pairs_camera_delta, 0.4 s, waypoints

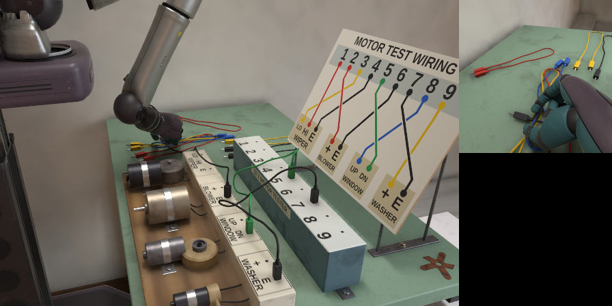R -190 -49 1160, -29 43 85, 90 -18 40, 10, tips 15 29 124, 15 65 125, 6 43 74, -10 40 66, -21 39 60. Base. Camera 489, 0 -90 -43

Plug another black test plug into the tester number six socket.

position x=-1 y=+9 z=+30 rotation rx=-3.1 ry=+1.0 rz=-1.1 grip=-1 thumb thumb_x=+0 thumb_y=+0 thumb_z=+0 index index_x=+0 index_y=+0 index_z=+0 middle middle_x=+0 middle_y=+0 middle_z=+0 ring ring_x=+0 ring_y=+0 ring_z=+0 little little_x=+1 little_y=+0 little_z=-1 | base forward=+0 left=+0 turn_left=+0.0
